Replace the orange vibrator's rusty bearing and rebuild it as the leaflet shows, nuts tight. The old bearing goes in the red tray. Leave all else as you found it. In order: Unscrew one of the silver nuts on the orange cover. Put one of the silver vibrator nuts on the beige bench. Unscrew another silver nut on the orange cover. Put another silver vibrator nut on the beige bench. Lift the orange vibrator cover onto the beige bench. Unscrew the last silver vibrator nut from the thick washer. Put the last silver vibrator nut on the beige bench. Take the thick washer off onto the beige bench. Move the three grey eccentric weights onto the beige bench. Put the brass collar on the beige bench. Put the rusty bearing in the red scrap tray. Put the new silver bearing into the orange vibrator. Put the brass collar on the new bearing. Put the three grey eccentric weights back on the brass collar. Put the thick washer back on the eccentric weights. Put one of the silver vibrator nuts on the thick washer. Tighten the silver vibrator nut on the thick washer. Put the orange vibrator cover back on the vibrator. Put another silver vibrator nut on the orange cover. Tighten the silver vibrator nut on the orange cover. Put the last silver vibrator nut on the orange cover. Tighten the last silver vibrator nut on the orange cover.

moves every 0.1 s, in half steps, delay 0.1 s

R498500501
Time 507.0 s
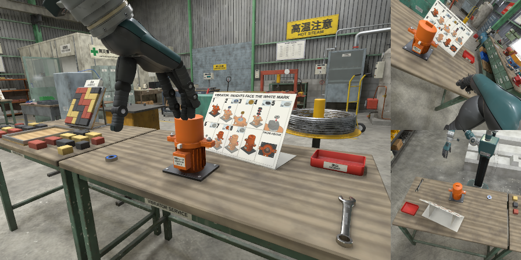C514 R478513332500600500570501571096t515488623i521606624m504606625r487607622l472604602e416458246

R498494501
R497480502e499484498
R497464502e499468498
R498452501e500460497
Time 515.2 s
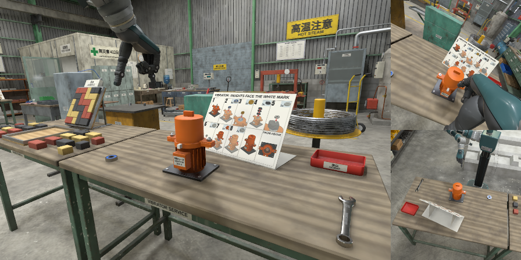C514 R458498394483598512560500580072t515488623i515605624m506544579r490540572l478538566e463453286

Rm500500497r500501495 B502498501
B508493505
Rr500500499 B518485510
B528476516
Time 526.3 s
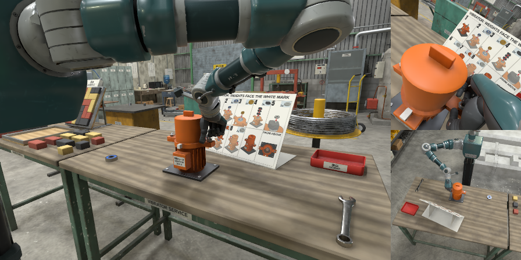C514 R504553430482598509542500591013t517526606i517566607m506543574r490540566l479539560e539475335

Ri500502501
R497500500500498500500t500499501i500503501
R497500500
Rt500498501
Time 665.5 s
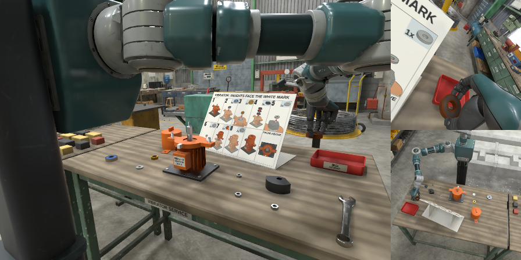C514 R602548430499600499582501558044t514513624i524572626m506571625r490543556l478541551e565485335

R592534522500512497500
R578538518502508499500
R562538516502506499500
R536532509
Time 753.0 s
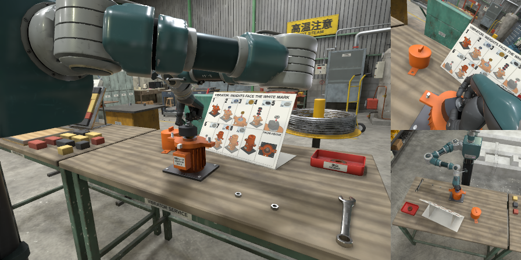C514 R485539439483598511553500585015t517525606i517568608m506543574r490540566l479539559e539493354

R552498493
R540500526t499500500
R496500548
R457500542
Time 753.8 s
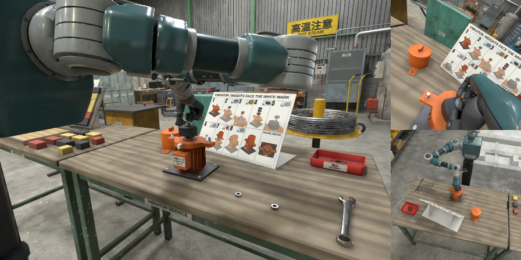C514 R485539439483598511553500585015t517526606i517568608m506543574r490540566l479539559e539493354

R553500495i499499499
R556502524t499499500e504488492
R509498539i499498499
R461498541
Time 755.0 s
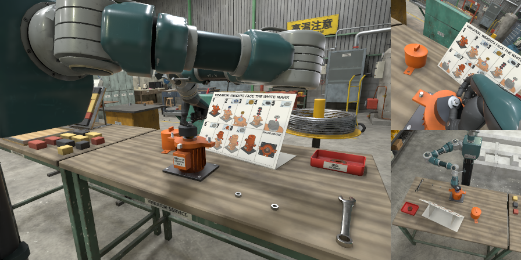C514 R489539439482598512553500585015t518526606i517568607m506543574r490540566l479539559e540492350

hold
hold
R497500500
R496500501t500503500i500498500
Rt500505500i500495500
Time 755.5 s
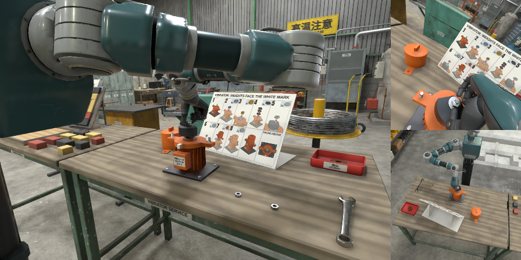C514 R489539440483598511553500585015t517526606i517568607m506543574r490540566l479539559e540492351

R496500501
Rt500503500i500495500
Ri500495500
Rt500502500i500495500
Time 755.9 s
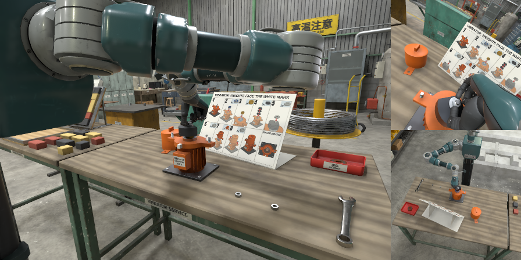C514 R489539440483598511553500585007t517531607i518562608m506543574r490540566l479539559e540492351

Rt500498500i500499500
Rt501504497i501494497m500500499r500500499l500500499
R496500498t501512494i502489493m500500497r500500497l500500497
Rt502516492i504484490l501500497
R496498498500504500500m500500497r500500497
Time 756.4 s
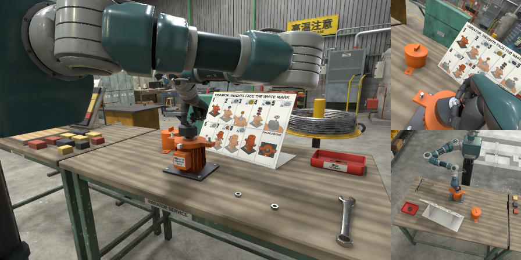C514 R489539440483598511553500585005t518532606i518560608m507544572r490540564l478539557e540492351

R496500498500516500500t502517492i504482490m500500497r500500497l501501498
R496500498500530500500i504482489m500500497l500501498
R496500498500538500500m500500497r500500497l500500498
R496502498500540500500m500500497l500500498
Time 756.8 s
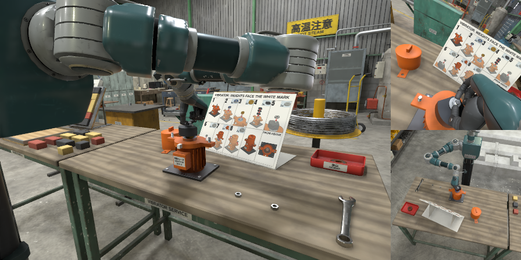C514 R489539440484598514565500576004t516533606i518560609m507544568r490540561l479540554e539493354

R496502498500540500500m500500497r500501497l500501498
R496502498497540500500
R496502498497540500500m500501498l500501498
R495502497500540500500m500501498r499501499e485490544
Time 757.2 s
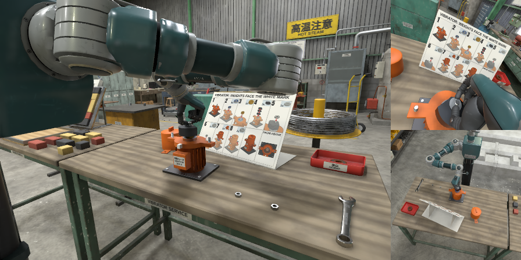C514 R489539440488598518584500555004t515533606i518561609m507544565r490541558l479541552e537495362

R495502497500540500500e486470546
R495502497499540498500e484466547
R495502497497540500500t506516491r500501499e483462545
R496502495498538501500e484460540
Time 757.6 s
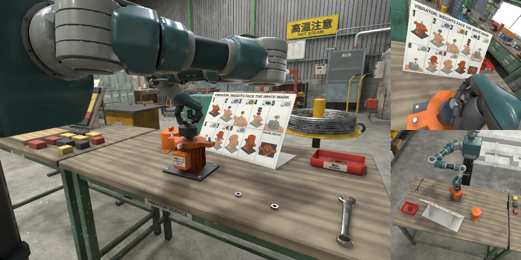C514 R489539440494598521596500529005t514533606i518561609m507545563r490542557l478541551e534491372

R496502495500524500500
R496502495499510498500
hold
hold
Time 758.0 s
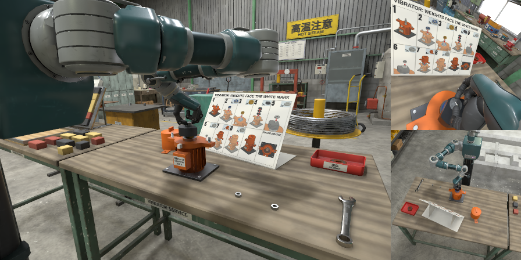C514 R489539440497598521599500516005t514533606i518561609m507545563r490543556l478541551e531486377

R496498498500500500500
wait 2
Rt508516491
R497498500500500500500
hold
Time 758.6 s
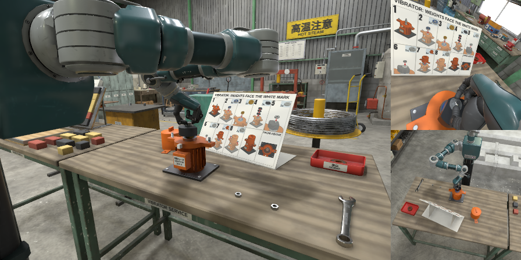C514 R489539440497598521599500516005t514533606i518561609m507545563r490543556l478541551e531486378

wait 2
Rt506516492i503482488
Rt503508497i501491495
Rt499500500i499500500
Rt499499500i499501500
R496500498t500498501i500502500
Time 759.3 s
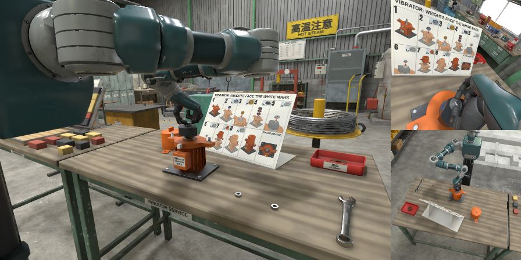C514 R489539440497598521599500517006t515532606i518561609m507545563r490543556l478541551e531486377

Rt500497500i500502500
Rt500496500i500503499
Rt501494501i500507499m500499505r500498503l501498502
Rt501497500i499505499m500498507r500498506l500498505
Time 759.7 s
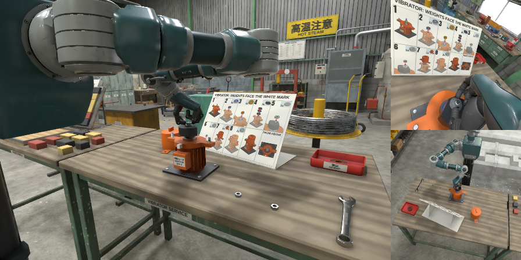C514 R489539440497598521599500516011t515528607i518565609m507544563r490542556l478541551e531486378

Rt502499499m500499507r500498506l500499504
Ri500500499m500500506r500500502l500500503
R499492498t500494499i499505499r500500502
R497484497500502500500t499490501i499509500r500500502l500500502e500482500
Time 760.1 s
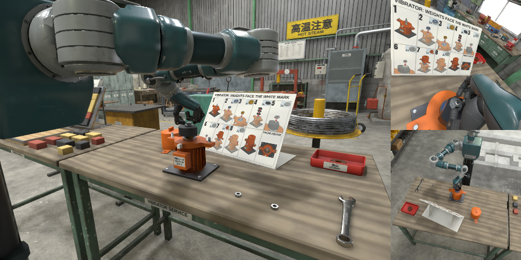C514 R489539440497598521599500516015t517526606i517569608m507543572r490540562l478539556e531486378

R496472501i499508500m500501501e500464506
R491464511498500501500r500500502l500500502
R484468531497492500500r500500502e485444520
R476480559496482498500r500500502l501500502e476446533
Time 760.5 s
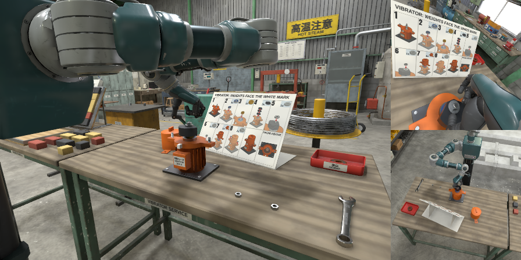C514 R488533442496598520599501516029t516516607i516578608m507544574r490540565l478539558e531480379

R470494580496474498500e471472540
R467506588493466498500e469496541
R468510587493462498500e470502538
R468514584495460497500e470510538
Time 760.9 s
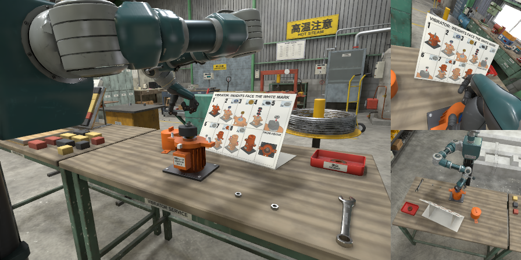C514 R483533458494599515593500536030t516516607i516578608m507544574r490540566l479539559e525473387

R468514584496458495500e473518533
R469518581496456495500e471524534
R470520580495456494500
R469516581495458494500
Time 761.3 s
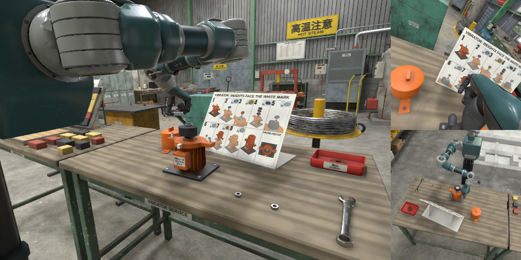C514 R477536476493599508578500562030t516516607i516578608m507544574r490540566l479539559e518476395

R466522581496458495500
R466520581498458494500
R469524581498458494500
R467528585498460494500
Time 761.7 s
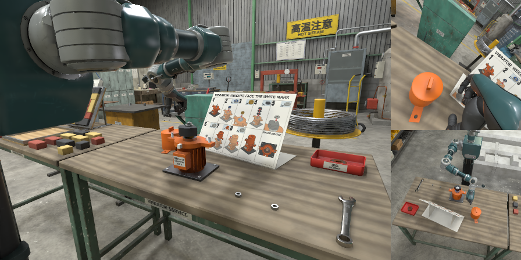C514 R471540493496600502556500583030t516516607i516578608m507544574r490540566l479539559e509478403

R469532581498466494500
R470536570500474494500e436554533
R479536549502482496500e450562521
R488532526e468548509
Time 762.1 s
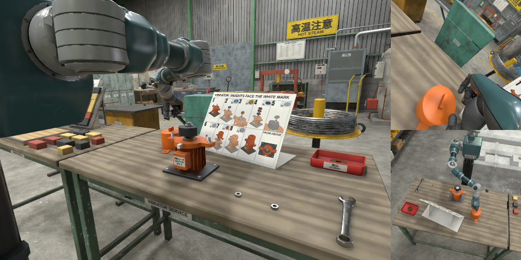C514 R465547510499600500535501594030t516516607i516578608m507544574r490540566l479539559e496485412

R496518508
R497510500
hold
R499500498500498500500
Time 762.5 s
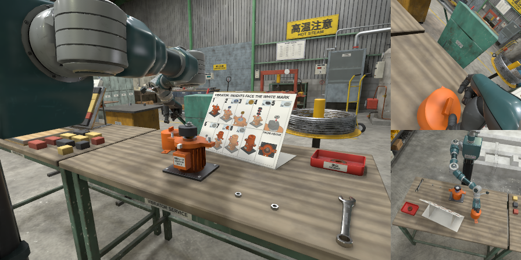C514 R464551512500600500533500594030t516516607i516578608m507544574r490540566l479539559e492491413

hold
hold
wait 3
R500500497
hold
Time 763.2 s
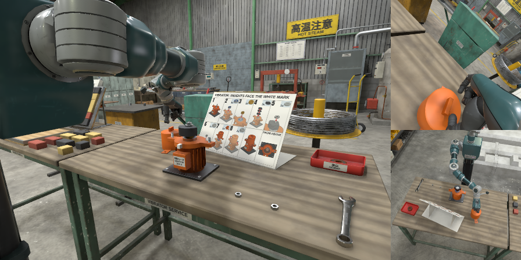C514 R464551512500600500533500595030t516516607i516578608m507544574r490540566l479539559e492491413

hold
hold
R497504497
R497510497
R497522497
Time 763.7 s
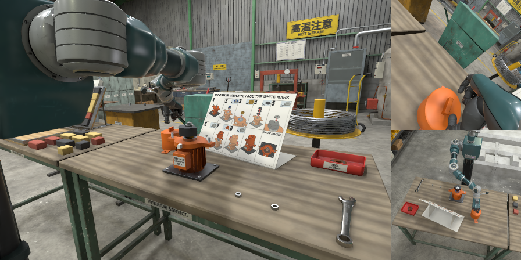C514 R464552512500600500533500595030t516516607i516578608m507544574r490540566l479539559e492491413

R497530497500498500500
R497536497
R497532497502498499500e493530498
R497524497502498499500e493530498
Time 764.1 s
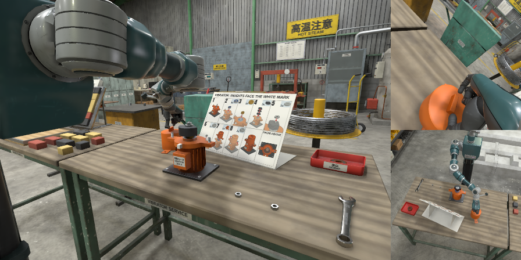C514 R464558512500600500532500595030t516516607i516578608m507544574r490540566l479539559e491494413

R497516497500498500500e493524498
Re493514501
hold
hold
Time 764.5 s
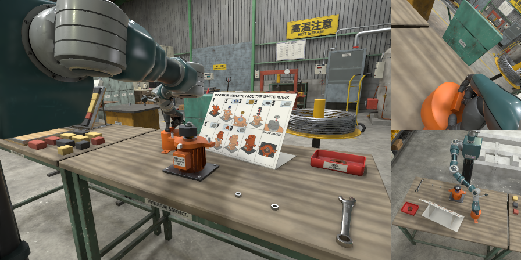C514 R464561512500600500531500595030t516516607i516578608m507544574r490540566l479539559e491499412

Rt500501499i500497500
R499500498t501504499i501495500
Rt501505499i501495500
Rt501505500i501495500
Ri499500500
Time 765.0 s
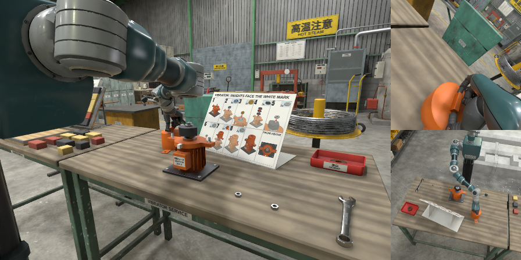C514 R464561512500600500531500595024t516519606i517574608m507544574r490540566l479539559e491499412

Rt500498500i500499499
Rt500504499i501493498m500500499r500500498l500500499
Rt501511497i503486495m500500497r500500497l500500497
R497498497t501516495i503483493r500500497
R497492497m500500497r500500497l501500497
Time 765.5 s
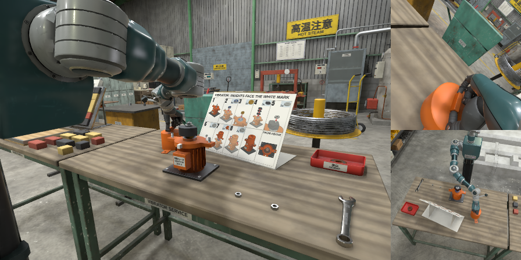C514 R464561512500600500531500595022t517521606i517572607m507544573r490540564l479539558e491499412

R497486497t501517495i502482493m500500497r500500497
R499474498m500500497r500500497l501501498
R499468498t502517493m500500497r500500497l500500498
R499470498m500500497l500500498
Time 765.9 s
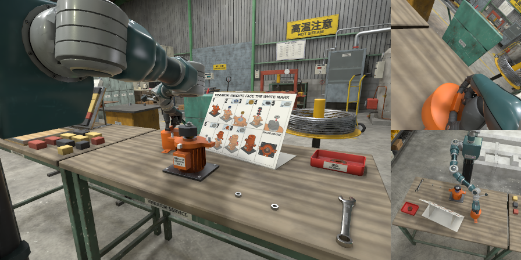C514 R464559512500600500531500595021t516521607i517571608m507544569r490540561l479540555e491498412

R499476498t501518493m500500497r500501497l500500498
hold
Rm500500497l500501498
hold
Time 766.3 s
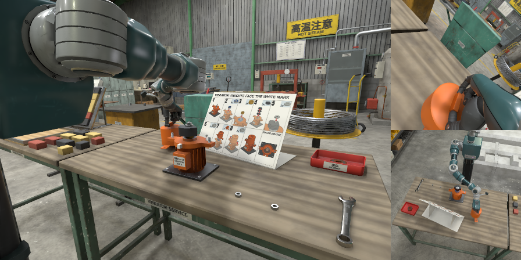C514 R464555512500600500531500595021t517521607i517571608m507544565r490541558l479540552e492496412

Rm500501498r499501499l500501499
hold
R499488496
R500480494r500502499l500501500
R502466490500506500500
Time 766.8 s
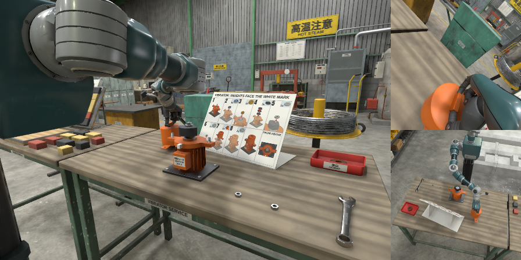C514 R464554512500600500531500595022t517521607i517571608m507545562r490542556l478541551e492495412

R503454485500510500500
R507446474500518500500
R509442464500526500500
R512446458500530500500
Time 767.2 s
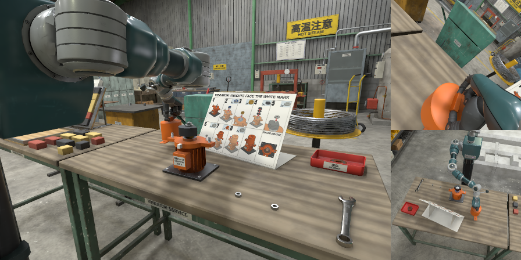C514 R465546509500600500538500593022t517521607i517571608m507545562r490543556l478542551e496491411

R512450456500532500500
R514458454500532500500
R514460457500532500500
R514464457497532500500
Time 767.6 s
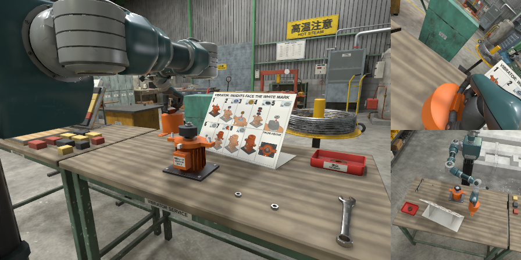C514 R468536500500600501558499582022t517521607i517571608m507545562r490543556l478542551e501485409

R512466458497532500500
R512470458499532498500
R511472460500534500500e506494498
R511472460500534500500e504498499
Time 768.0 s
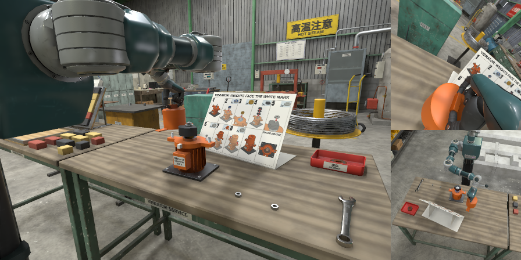C514 R471530491500600501575499566022t517521607i517571608m507545562r490543556l478542551e504481407

R511474460497532500500
R512474461497532500500
R512474461498532501500e502466499
R512474461500534500500e503450495
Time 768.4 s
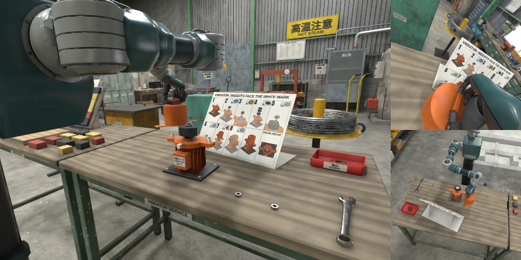C514 R474524483500600501589500546022t517521607i517571608m507545562r490543556l478542551e505480406

R511472460499534498500e502452493
R509474461497532500500e500460494
R510474463497532500500e499464496
R512472461500532500500e502458490
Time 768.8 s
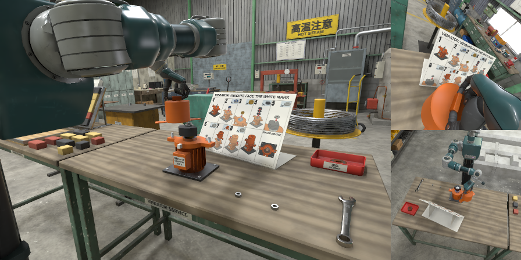C514 R477519475500600500597500524022t517521607i517571608m507545562r490543556l478542551e506470405

R511474460500532500500e502462490
R512472458500532500500e503458487
R512472458497532500500e500456487
R511470457497532500500e501460486
